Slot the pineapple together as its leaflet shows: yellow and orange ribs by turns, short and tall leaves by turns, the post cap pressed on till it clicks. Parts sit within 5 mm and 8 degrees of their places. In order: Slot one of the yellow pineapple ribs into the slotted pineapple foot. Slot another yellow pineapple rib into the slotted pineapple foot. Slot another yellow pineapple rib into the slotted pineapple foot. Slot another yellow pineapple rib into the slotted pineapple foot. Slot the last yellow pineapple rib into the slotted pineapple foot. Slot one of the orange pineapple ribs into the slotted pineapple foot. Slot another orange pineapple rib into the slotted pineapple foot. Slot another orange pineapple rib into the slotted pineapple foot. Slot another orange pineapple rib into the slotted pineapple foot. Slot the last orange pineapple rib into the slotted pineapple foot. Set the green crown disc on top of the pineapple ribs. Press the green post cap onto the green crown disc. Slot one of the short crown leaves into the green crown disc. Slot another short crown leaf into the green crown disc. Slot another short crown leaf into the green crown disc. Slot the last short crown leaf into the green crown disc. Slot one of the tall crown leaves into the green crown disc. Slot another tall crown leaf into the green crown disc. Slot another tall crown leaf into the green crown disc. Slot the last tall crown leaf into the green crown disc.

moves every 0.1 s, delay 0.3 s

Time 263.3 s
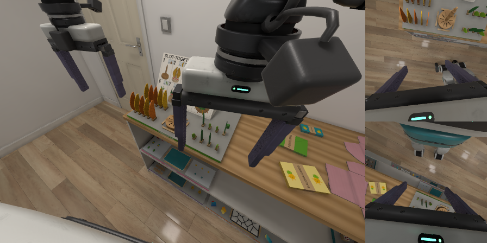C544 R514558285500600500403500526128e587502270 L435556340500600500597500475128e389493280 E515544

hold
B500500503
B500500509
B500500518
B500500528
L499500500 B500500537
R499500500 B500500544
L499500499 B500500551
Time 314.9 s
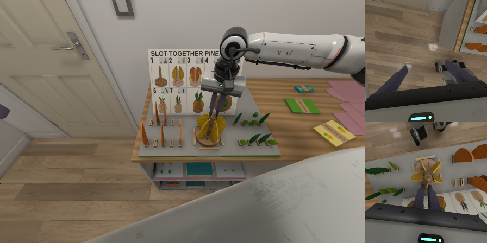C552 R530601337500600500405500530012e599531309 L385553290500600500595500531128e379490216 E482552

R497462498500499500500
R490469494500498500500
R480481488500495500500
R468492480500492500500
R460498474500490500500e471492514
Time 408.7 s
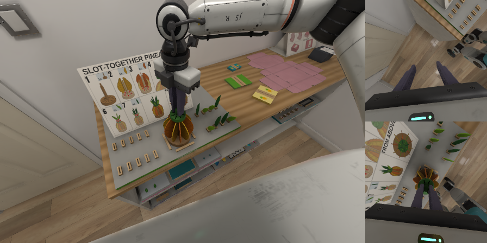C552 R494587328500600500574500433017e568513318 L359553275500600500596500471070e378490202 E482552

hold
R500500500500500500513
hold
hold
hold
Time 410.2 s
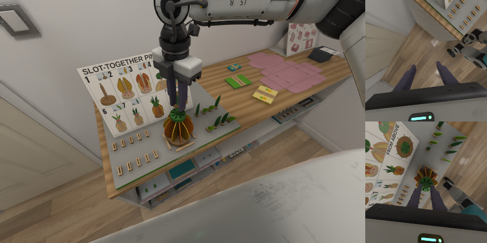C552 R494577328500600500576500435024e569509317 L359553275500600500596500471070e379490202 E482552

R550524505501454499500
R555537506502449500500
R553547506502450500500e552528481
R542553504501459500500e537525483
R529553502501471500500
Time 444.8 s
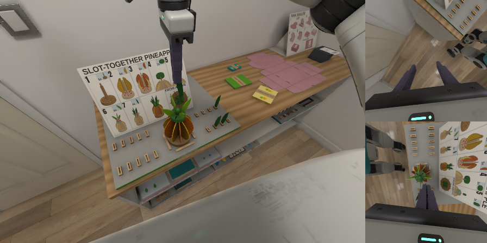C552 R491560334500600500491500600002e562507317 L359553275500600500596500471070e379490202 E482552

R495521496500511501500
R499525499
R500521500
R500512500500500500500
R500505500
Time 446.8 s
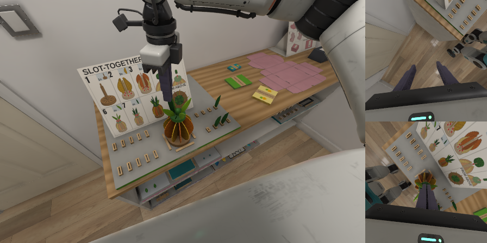C552 R486573330500600500529500596002e560512318 L359553275500600500596500471070e378490202 E482552

hold
hold
hold
R500500500500501500510
hold
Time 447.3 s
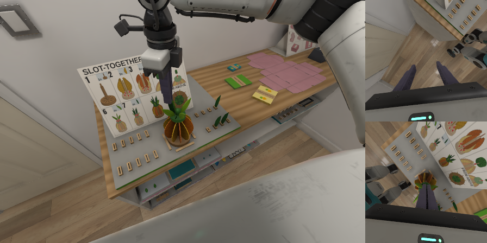C552 R486575330500600500529500596002e560512319 L359553275500600500596500471070e378490202 E482552

R500500500500500500500
hold
hold
hold
R500496500
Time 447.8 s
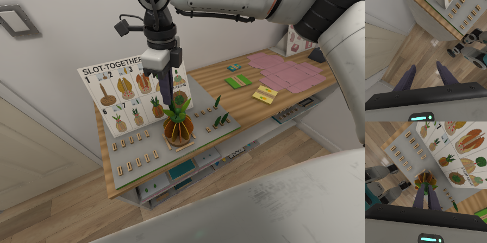C552 R486575330500600500529500596012e560512319 L359553275500600500596500471070e378490202 E482552

R500488500
R500479500500500500515
R500471500
R501472500
R504484501500502500500
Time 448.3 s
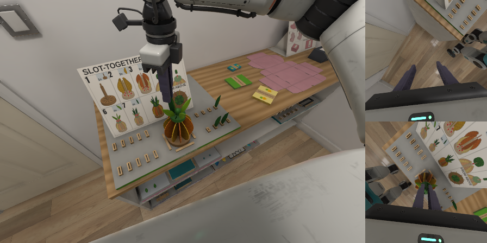C552 R486570330500600500529500596012e560510318 L359553275500600500596500471070e378490202 E482552

R514494503500506500500
R529498505500512500500
R542503507500518500500e539500494
R551510508500522500500e547505492
R555522509499524500500e549513491
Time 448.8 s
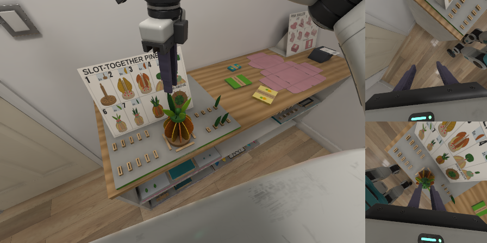C552 R493562331500600500539500592027e566507316 L359553275500600500596500471070e379490202 E482552

R557536509499524499500e550519488
R556545509500524499500
R553549508500523500500
R545550507500519500500
R534550505500514499500
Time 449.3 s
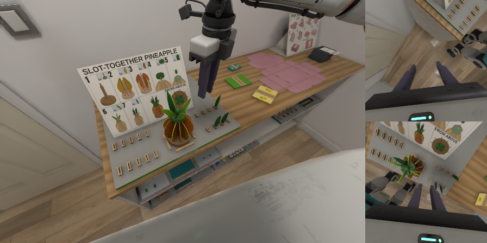C552 R523577336500600500575500566027e593515310 L359553275500600500596500471070e378490202 E482552

R520549503500509499500
R508548502e503514500
R501539501e498510503
R500525500e498506502
R500514500
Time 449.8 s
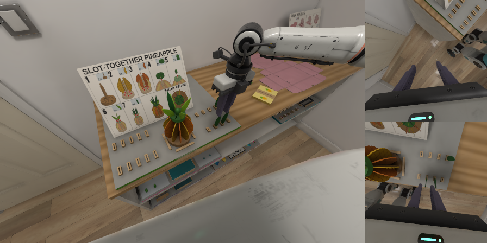C552 R539605338500600500589500546027e605527304 L359553275500600500596500471070e378490202 E482552

hold
hold
hold
hold
hold
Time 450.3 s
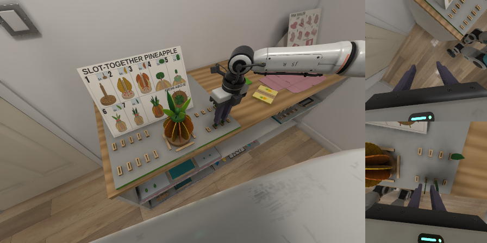C552 R539612338500600500589500547027e604529305 L359552275500600500596500471070e379490202 E482552

hold
hold
R500500500500500500473
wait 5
R500496500
R500487500
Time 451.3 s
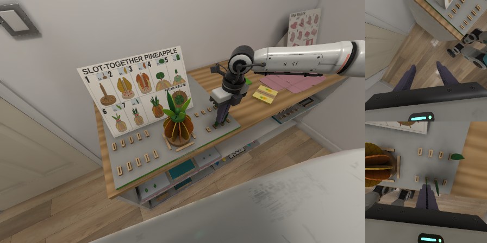C552 R539612338500600500589500547002e604529305 L359552275500600500596500471070e379490202 E482552

R500473500
R499457500
R493447497499496500500
R482442493499489500500
R467442489500480499500e475473512
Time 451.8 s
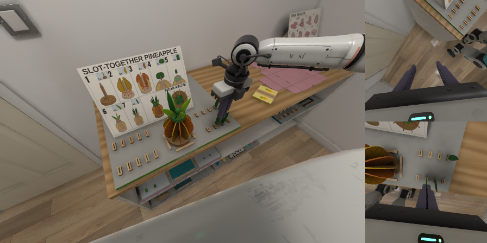C552 R538600339500600501589500547002e605525304 L359552275500600500596500471070e378490202 E482552

R453444485500472499500e463470517
R446455482499468500500e456474518
R445471481499467500500e454481516
R451486483500471500500e458489513
R462499487500478501500e467497510
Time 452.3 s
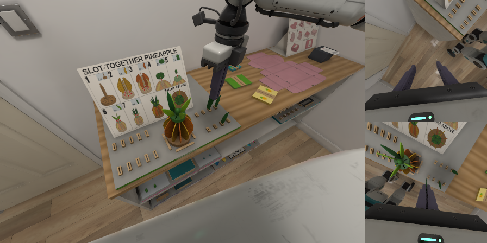C552 R519570332500600500562500579002e590512311 L359553275500600500596500471070e379490202 E482552

R476508492500486501500e482501506
R490514497500493501500
R497513499
hold
hold
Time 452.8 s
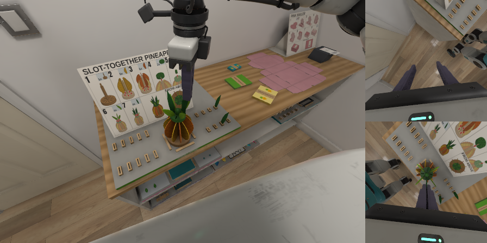C552 R501570326501600500529500596002e575510316 L359553275500600500596500471070e379490202 E482552

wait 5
R500501501
R500503501
R500505500
R500505500
R500504500
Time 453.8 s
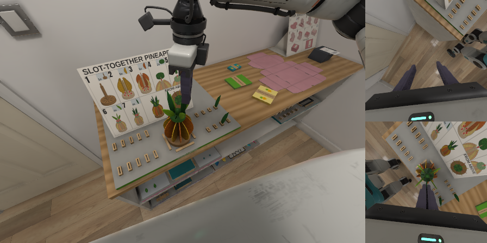C552 R501572326500600500529500596002e575511316 L359553275500600500596500471070e378490202 E482552

R501504500
R500505500
R500505500
R500504500
hold
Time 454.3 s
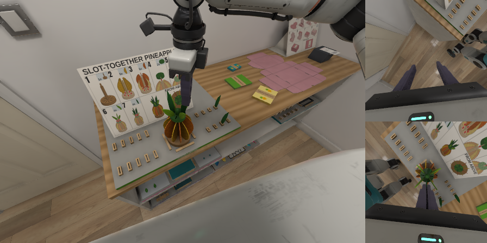C552 R501574326500600500529500596002e575512316 L359553275500600500596500471070e378490202 E482552

hold
hold
hold
hold
R500500500500500500510
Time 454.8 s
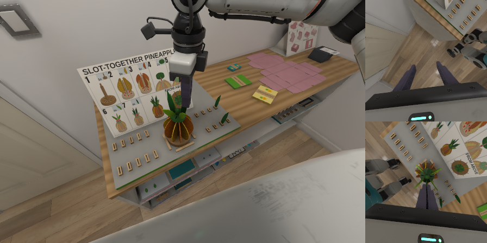C552 R501575326500600500529500596002e575512316 L359553275500600500596500471070e378490202 E482552

hold
hold
hold
R500499500
R500492500
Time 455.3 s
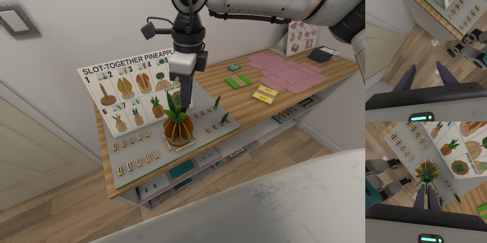C552 R501575326500600500529500596012e575512316 L359553275500600500596500471070e378490202 E482552

R500482500500500500515
R500469500
R502460501500501500500
R511466503500506500500
R522480508500511500500
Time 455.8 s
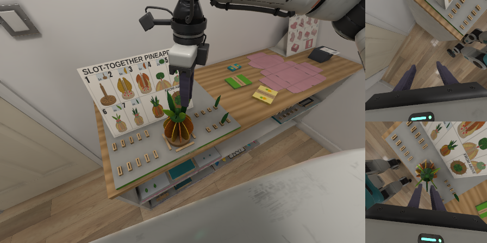C552 R501567326500600500529500596027e575509315 L359553275500600500596500471070e378490202 E482552

R536502514500517500500
R548522518499523500500
R553539520499526500500e545522487
R554548520500526499500e543523484
R553551520500526499500e538525483
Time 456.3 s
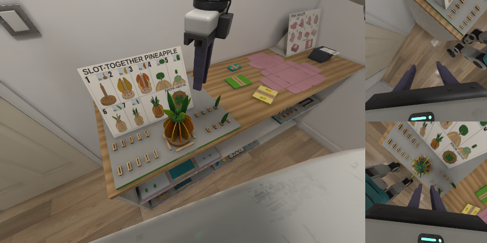C552 R516562332499600500553500585027e588510311 L359553275500600500596500471070e379490202 E482552

R550552519500525500500
R540553515500519500500
R528552510501513499500
R514549505501507499500
R504545501
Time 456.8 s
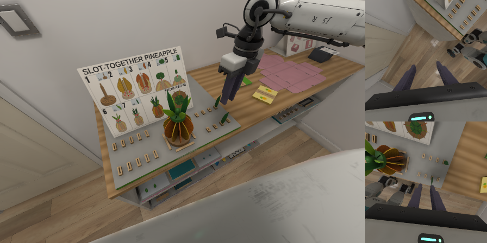C552 R544591342499600499586501552027e607524302 L359553275500600500596500471070e378490202 E482552

R501534500
R500520501e498503502
R499509500
hold
R500500500
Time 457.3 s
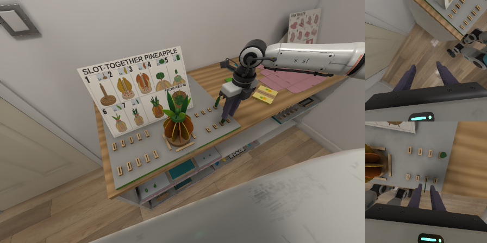C552 R548612343500600499589500546027e608530302 L359553275500600500596500471070e378490202 E482552

hold
hold
hold
hold
R500500500500500500473
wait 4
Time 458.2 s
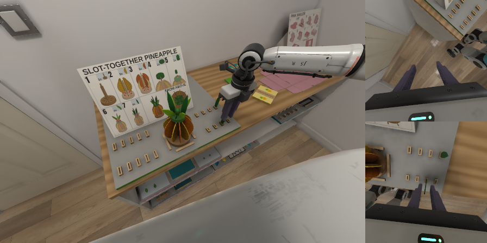C552 R548612343500600500589500547015e608530302 L359553275500600500596500471070e378490202 E482552

hold
R500496500
R500488500
R499475500
R499461500500498500500
R494450499500491500500
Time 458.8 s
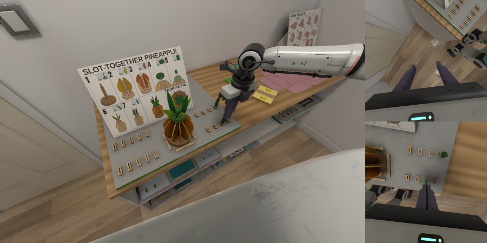C552 R548611343500600500589500547002e609530301 L359553275500600500596500471070e378490202 E482552

R485445497499480500500
R475444496499468499500e482477511
R467443495500458499500e473473515
R462444494500452500500e468474516
R461445494500450500500e465475515
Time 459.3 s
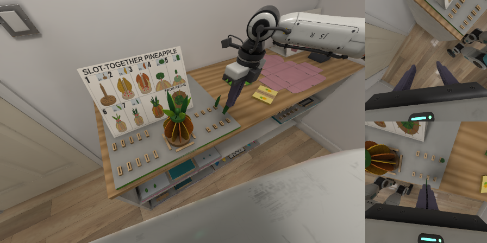C552 R543586342499600500576500565002e605521303 L359553275500600500596500471070e378490202 E482552

R462453495500450500500e464480514
R462466494500450500500e465484512
R462480494500450500500e466487510
R462492495500450500500e468487507
R462504495500450500500e470494507
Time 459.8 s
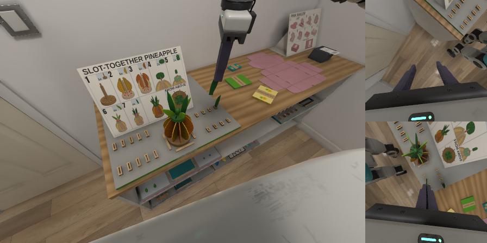C552 R522557339500600500493500600002e586508311 L359553275500600500596500471070e379490202 E482552

R463514495500451501500e471505510
R468525496500458501500e477513510
R476536497500468501500e484516509
R485536497500480500500e492517507
R494525499500492500500
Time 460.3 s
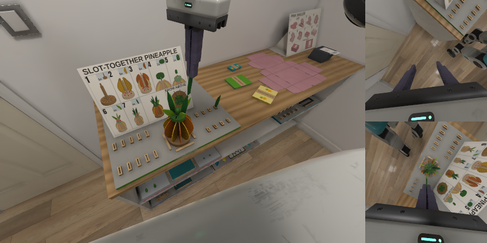C552 R501557336500600500415500552002e570508316 L359553275500600500596500471070e379490202 E482552

R499514500500498501500
hold
R500501500
hold
hold
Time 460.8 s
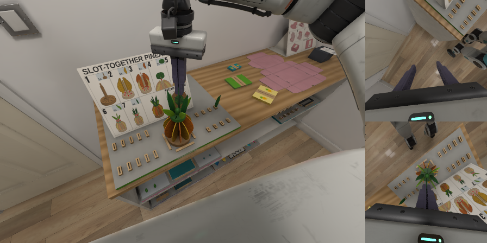C552 R496571335500600500404500529002e568514318 L359553275500600500596500471070e379490202 E482552

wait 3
R501501500
R501502500
R501504500
R500504500
R500504500
R500505500
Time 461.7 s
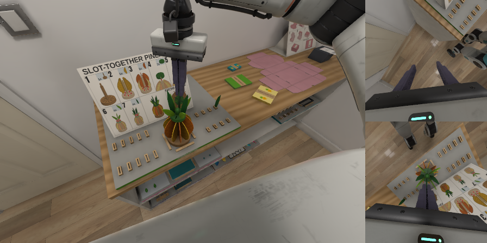C552 R496572335500600500404500529002e568514318 L359553275500600500596500471070e378490202 E482552

R500505500
R500504500
R500503500
hold
hold
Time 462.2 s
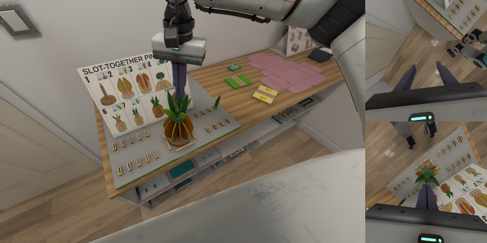C552 R496574335500600500404500529002e569515318 L359553275500600500596500471070e379490202 E482552

hold
R500500499500500500510
hold
R500500500
hold
hold
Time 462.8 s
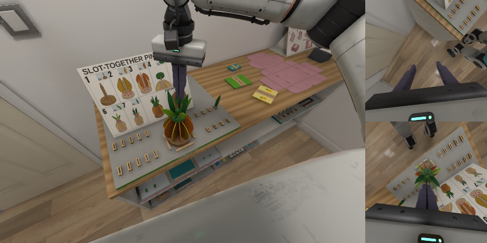C552 R496575335500600500404500529002e569515318 L359553275500600500596500471070e379490202 E482552

hold
R500496500
R500489500
R500479500500500500515
R500470500
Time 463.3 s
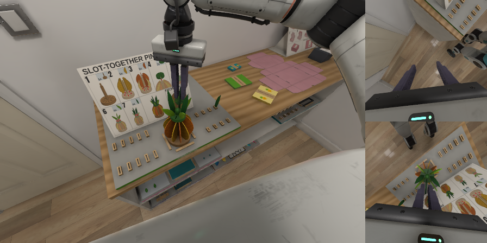C552 R496575335500600500404500529012e569515318 L359553275500600500596500471070e379490202 E482552

R501472501500501500500
R503484501500504499500
R508494506500512500500
R517498513500524500500
R525500519500535500500e518496495
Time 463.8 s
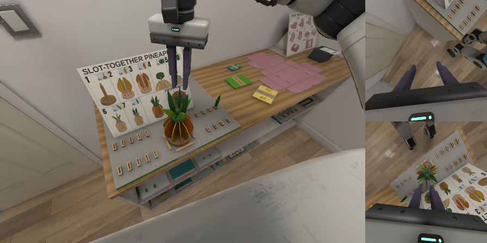C552 R496562336500600500405500531027e568510317 L359553275500600500596500471070e379490202 E482552

R531500524500544500500
R535500526500548500500
R536500526500549500500
R535504526500550500500
R535511526500550499500
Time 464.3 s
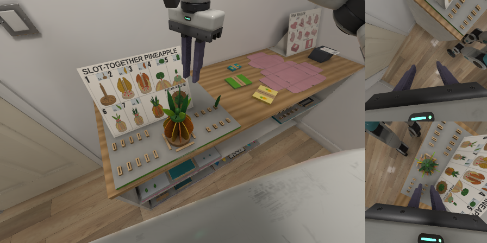C552 R509561345500600500440500580027e577509315 L359553275500600500596500471070e379490202 E482552

R535523526500549499500
R535536526501549500500e518512497
R535545526501549500500e516515498
R534549525500547500500e513519499
R528551521500540500500e508519501
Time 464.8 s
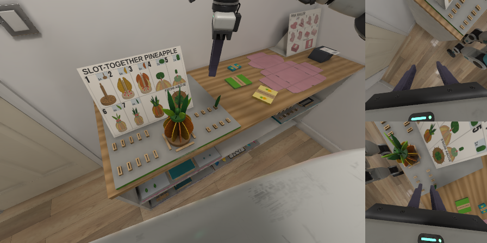C552 R528569359500600499532501595027e587514312 L359553275500600500596500471070e379489202 E482552

R520551515501529499500
R511548509501517499500
R504546504
R500538501501501500500
R500526500
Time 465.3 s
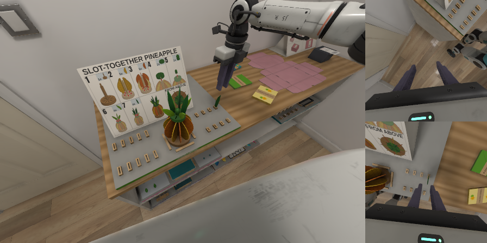C552 R544597370500600499587500549027e591524313 L359553275500600500596500471070e378490202 E482552

R500513499
R500505499
hold
hold
hold
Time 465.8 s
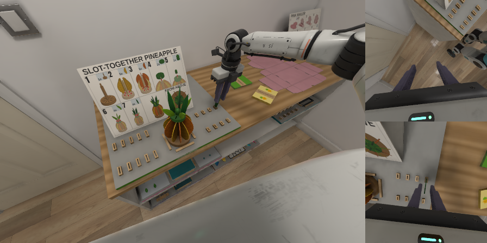C552 R544612371500600500589500546027e590530314 L359553275500600500596500471070e378490202 E482552

hold
hold
hold
R500500501500500500473
hold
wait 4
